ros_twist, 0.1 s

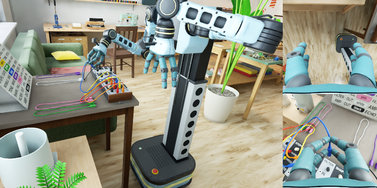R 474 -230 151, 62 35 -70, 49 -87 0, 0, tips 19 -6 132, 19 8 132, -19 10 131, -19 -12 130. L 368 362 291, 0 0 -100, 0 -100 0, 112, tips 19 66 131, 19 -66 131, -19 -66 131, -19 66 131. Base. Camera 699 867 525, -42 -79 -46, -90 43 8

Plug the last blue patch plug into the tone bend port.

right_twist: {linear: {x: -0.081, y: 0.019, z: 0.037}, angular: {x: 0.24, y: -0.70, z: -0.70}}
right_gripper: {position: 0.000}
right_thumb: {thumb_x: 0.000, thumb_y: 0.000, thumb_z: 0.000}
right_index: {index_x: 0.000, index_y: 0.000, index_z: 0.000}
right_middle: {middle_x: 0.000, middle_y: 0.000, middle_z: 0.000}
right_ring: {ring_x: 0.000, ring_y: 0.000, ring_z: 0.000}
left_twist: {linear: {x: 0.000, y: 0.000, z: 0.000}, angular: {x: 0.00, y: 0.00, z: 0.00}}
left_gripper: {position: 0.112}
left_thumb: {thumb_x: 0.000, thumb_y: 0.000, thumb_z: 0.000}
left_index: {index_x: 0.000, index_y: 0.000, index_z: 0.000}
left_middle: {middle_x: 0.000, middle_y: 0.000, middle_z: 0.000}
left_ring: {ring_x: 0.000, ring_y: 0.000, ring_z: 0.000}
cmd_vel: {linear: {x: 0.000, y: 0.000}, angular: {z: 0.00}}
